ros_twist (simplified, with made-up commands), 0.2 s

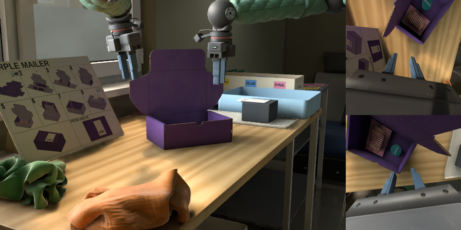R 605 213 193, 1 1 -100, 57 -82 0, 40. L 655 502 220, -2 -17 -98, -97 -22 6, 34. Base. Camera -462 1002 338, 85 -49 -19, -50 -87 0

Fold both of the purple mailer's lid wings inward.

right_twist: {linear: {x: 0.025, y: -0.138, z: 0.099}, angular: {x: 0.23, y: -0.08, z: 1.24}}
right_gripper: {position: 0.037}
left_twist: {linear: {x: 0.111, y: -0.107, z: 0.112}, angular: {x: -0.18, y: -0.17, z: -0.97}}
left_gripper: {position: 0.034}
cmd_vel: {linear: {x: 0.000, y: 0.000}, angular: {z: 0.00}}
